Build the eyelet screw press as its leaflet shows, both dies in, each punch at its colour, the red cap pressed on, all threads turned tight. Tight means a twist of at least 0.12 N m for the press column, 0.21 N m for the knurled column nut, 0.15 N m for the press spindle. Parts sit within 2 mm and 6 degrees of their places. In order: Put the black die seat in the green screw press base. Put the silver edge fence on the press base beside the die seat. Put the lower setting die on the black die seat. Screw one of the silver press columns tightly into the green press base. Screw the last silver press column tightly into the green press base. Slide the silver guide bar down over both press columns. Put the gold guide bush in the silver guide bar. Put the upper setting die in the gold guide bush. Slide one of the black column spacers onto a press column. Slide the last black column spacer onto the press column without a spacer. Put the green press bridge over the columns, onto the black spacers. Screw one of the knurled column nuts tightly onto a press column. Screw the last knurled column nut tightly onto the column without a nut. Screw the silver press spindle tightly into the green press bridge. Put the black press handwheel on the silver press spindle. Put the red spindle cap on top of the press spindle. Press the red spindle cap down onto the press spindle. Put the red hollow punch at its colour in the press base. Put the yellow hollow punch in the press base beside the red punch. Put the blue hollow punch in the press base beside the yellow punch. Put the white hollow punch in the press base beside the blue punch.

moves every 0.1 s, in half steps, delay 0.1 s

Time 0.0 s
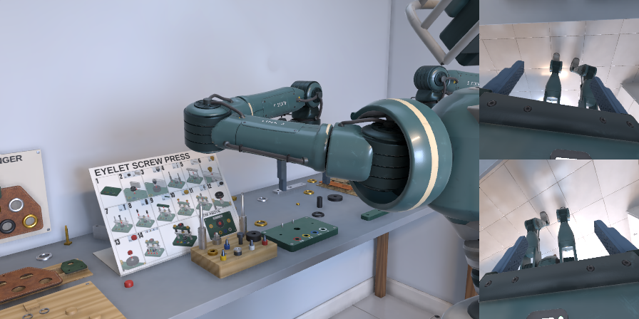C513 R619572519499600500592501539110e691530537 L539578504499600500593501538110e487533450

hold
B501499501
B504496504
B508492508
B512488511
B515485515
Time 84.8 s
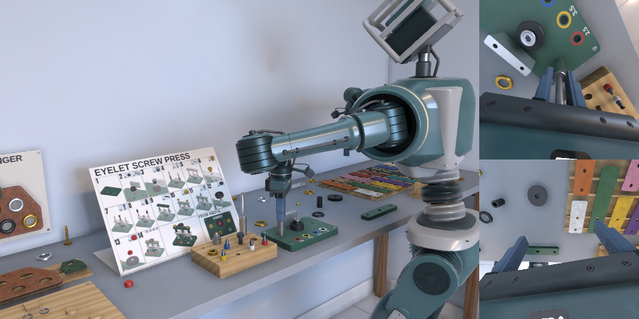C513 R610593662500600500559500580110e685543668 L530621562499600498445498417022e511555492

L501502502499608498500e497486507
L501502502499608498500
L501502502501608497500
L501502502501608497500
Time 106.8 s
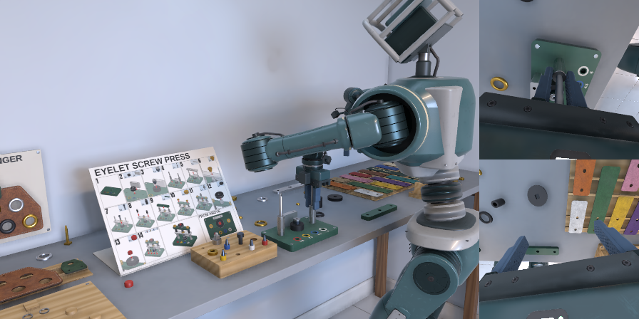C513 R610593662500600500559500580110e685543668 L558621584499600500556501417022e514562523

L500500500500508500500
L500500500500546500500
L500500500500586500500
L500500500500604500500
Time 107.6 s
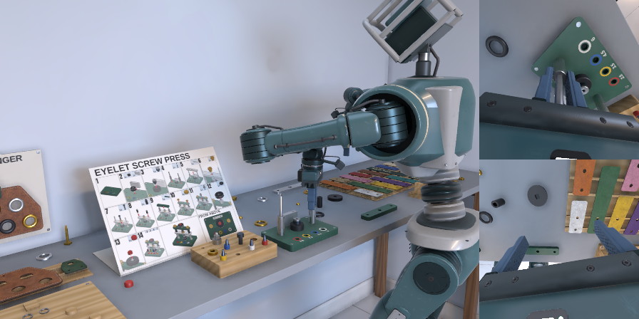C513 R610593662500600500559500580110e685543668 L558621585499600500446500416021e513556525

L500500500500608500500
L499500498500608500500
L499500498500608500500e498478504
L499500498500610500500
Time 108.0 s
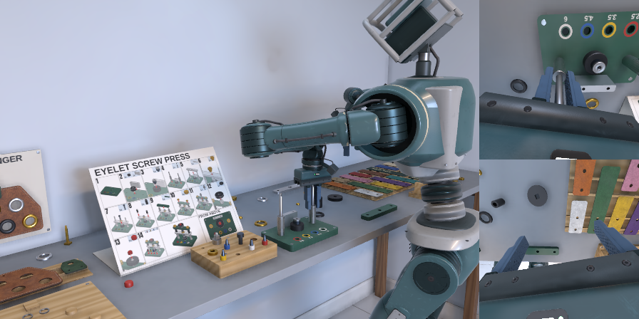C513 R610593662500600500559500580110e685543668 L558621585499600500402499481021e513552526

L499500498500610500500
L499500498500608500500
L499502498500608500500
L499502498500610500500
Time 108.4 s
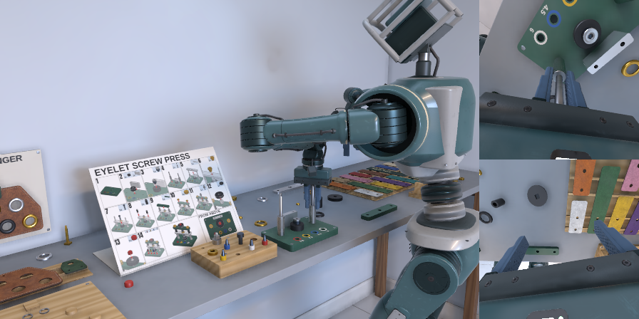C513 R610593662500600500559500580110e685543668 L558621585499600500426500568021e513549527

L499502498500608500500e499484503
L499502498500608500500
L497502499500608500500
L497502499500610500500
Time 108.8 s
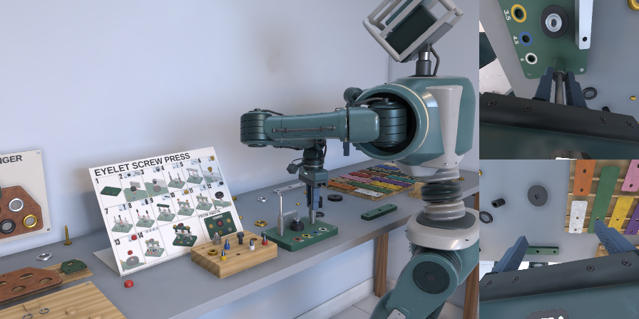C513 R610593662500600500559500580110e685543668 L558621585499600500489500599021e513546528

L497502499500610500500
L497502499500608500500e499484503
L497502499500608500500
L497502499500608500500
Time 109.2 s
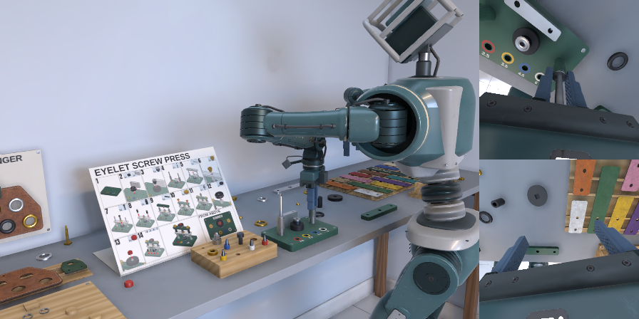C513 R611593662500600500559500580110e685543668 L558621585499600500565501576021e513543528

L497502499500610500500
L497502499500608500500e500488504
L497502499500608500500
L497502499502608499500
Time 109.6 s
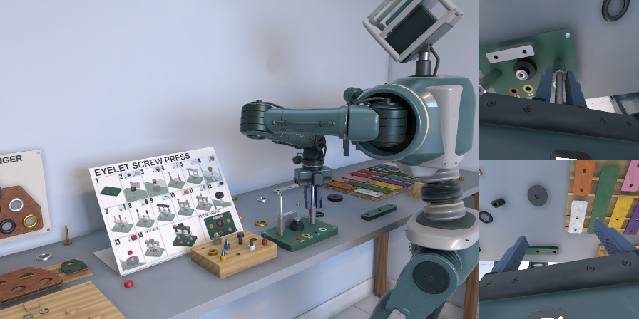C513 R610593662500600500559500580110e685542668 L558621584499600500600501504021e513541529

L497502499502602499500
L499502498500564500500
hold
hold
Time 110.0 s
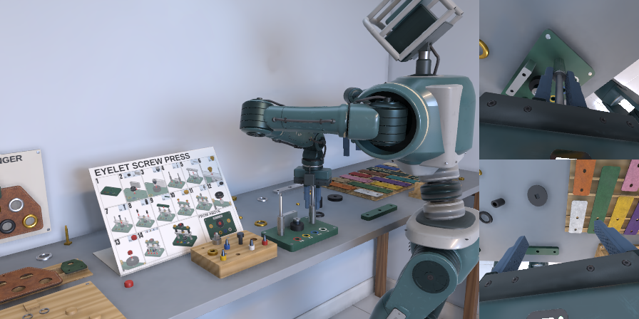C513 R610593662500600500559500580110e685542668 L558621585499600500590501456021e513540529

hold
L499502498500454500510
L499502498500408500509
L500502500498392501500
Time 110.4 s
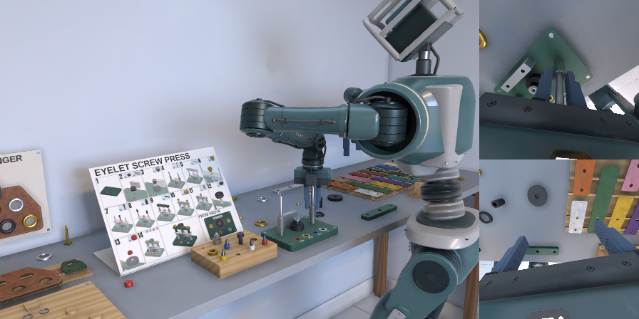C513 R610593662500600500559500580110e685542668 L558621584499600500599501488031e513541529

L501498502500392500500
L501498502500392500500
L500500500500390500500
L498500501500390500500e501510497
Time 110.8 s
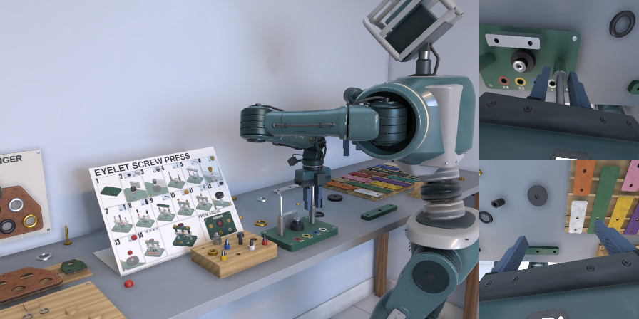C513 R610593662500600500559500580110e685542667 L558621584499600500576501565030e513545528

Re500500500 L500500500500390500500
L500502500500392500500e498508497
Re500506500 L500502500500392500500
L501496502500390500500
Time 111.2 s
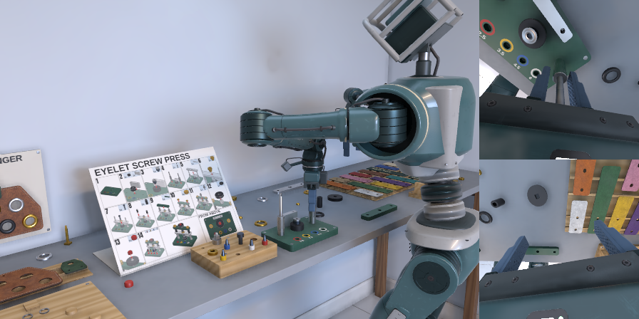C513 R610593662500600500559500580110e685543667 L558621585499600500494500600030e513546527

L500498500500392500500
L499502498500392500500
L500500500500392500500
L500500500500390500500
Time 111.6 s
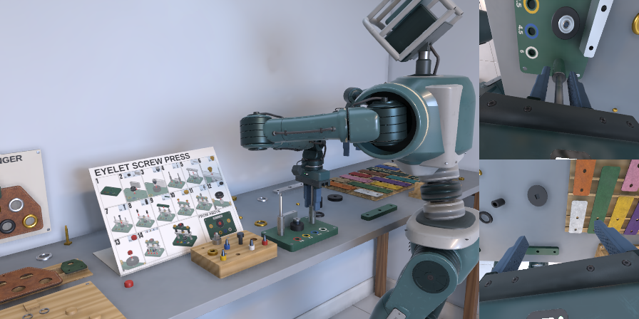C513 R610593662500600500559500580110e685542668 L558621584499600500430500571030e513550526

L501500502500390500500
L501500502500392500500
L500500500500392500500
L500500500500390500500
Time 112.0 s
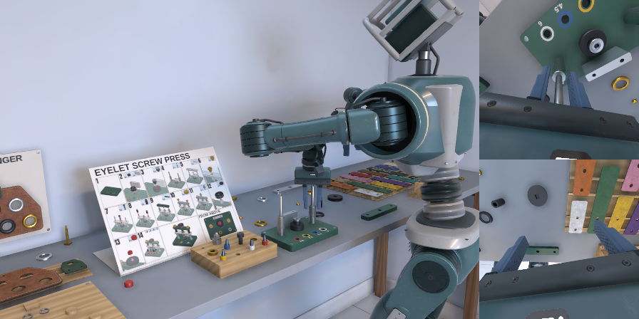C513 R610593662500600500559500580110e685542668 L558621584499600500400499497030e513554525

L500500500500392500500
L500502500500390500500
L500500500500392500500
L500500500500392500500e503516498
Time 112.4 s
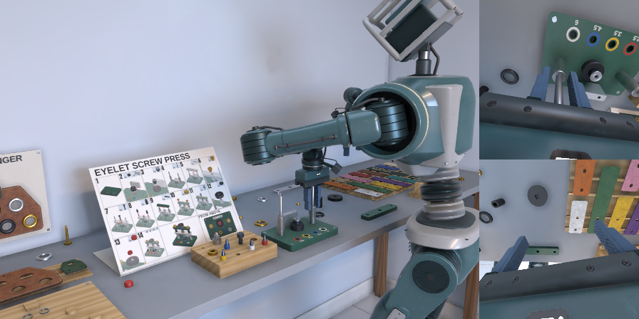C513 R610593662500600500559500580110e685542668 L558621584500600500434500425030e514559524

L500500500500392500500
L500500500500392500500
L500500500500390500500
L500500500500390500500
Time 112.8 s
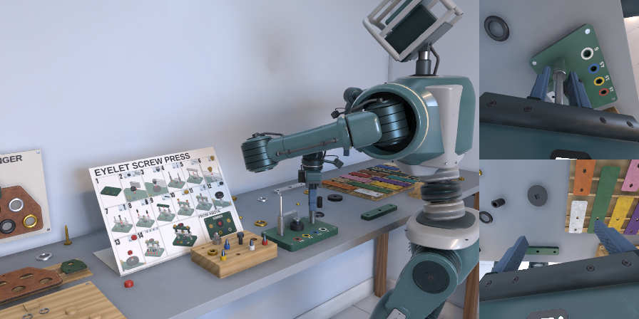C513 R610593662500600500559500580110e685542668 L558621584499600500521500402030e515564523

L500500500500400500500e506516499
L501500502500436500500
hold
hold
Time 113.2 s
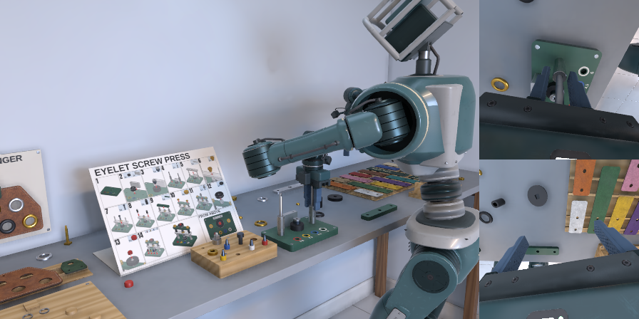C513 R610593662500600500559500580110e685542668 L558621584499600500556501417030e515566522

hold
L500500500500500500470
hold
hold
L498500501
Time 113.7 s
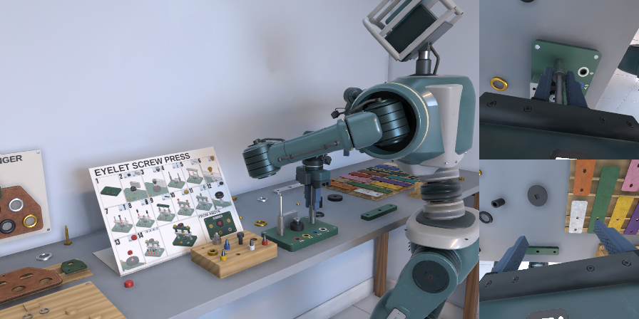C513 R610593662500600500559500580110e685542668 L558621584499600500556501417022e515566522

L498500501500524500500
L498500501500568500500
L498500501500598500500
L498500501500608500500
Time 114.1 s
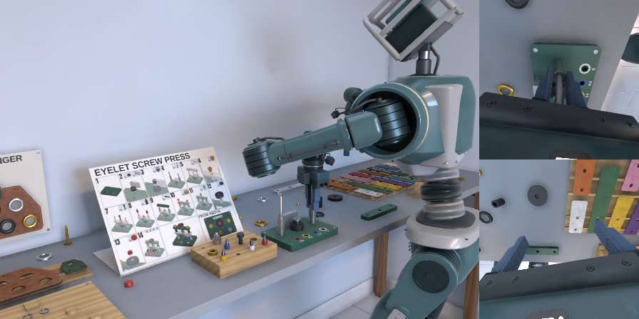C513 R610593662500600500559500580110e685542667 L558621584499600500516500401022e515564523

L498500501500608500500
L498500501500608500500e494474506
L498500501500610500500
L498500501501610502500
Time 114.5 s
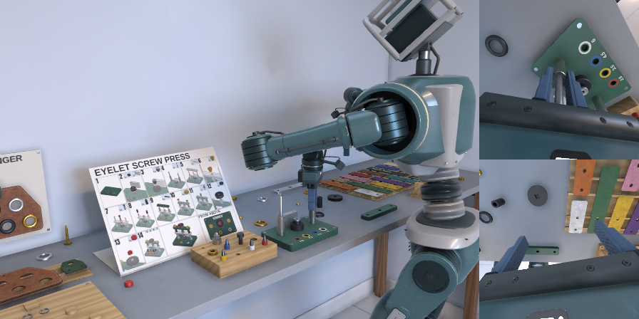C513 R610593662500600500559500580110e685542668 L558621584500600500447500415022e514559524

L498500501501608502500
L498500501500610500500
L498502501500608500500e497476507
L498502501501608502500
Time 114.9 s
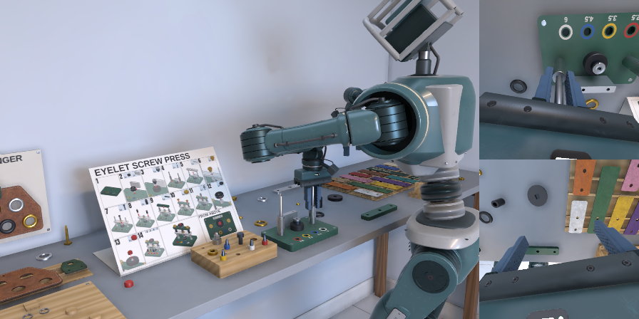C513 R610593662500600500559500580110e685542668 L558621584500600500402500481022e513554525

L498502501501608502500
L498502501500610500500
L500502500500608500500
L500502500500608500500
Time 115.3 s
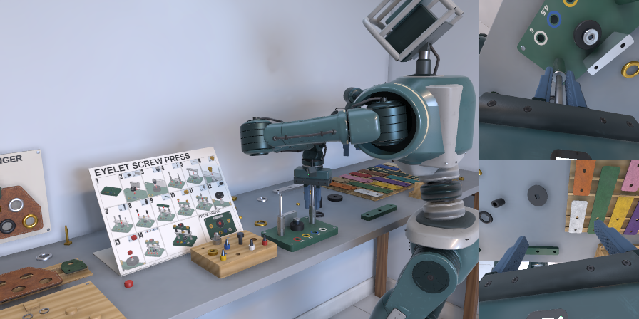C513 R610593662500600500559500580110e685542668 L558621584499600500419500559022e513551526

L500502500500608500500
L500502500500608500500e499478506
L500502500500608500500
L499502498502608499500
